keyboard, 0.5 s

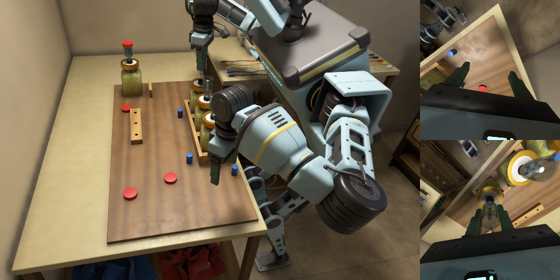R -3 493 1016, 0 100 0, -32 0 -95, 33. L 69 574 569, 0 100 -1, -52 -1 -85, 86. Base. Camera 735, 3 64 77, 100 -5 0

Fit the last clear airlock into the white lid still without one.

R> f14 x14
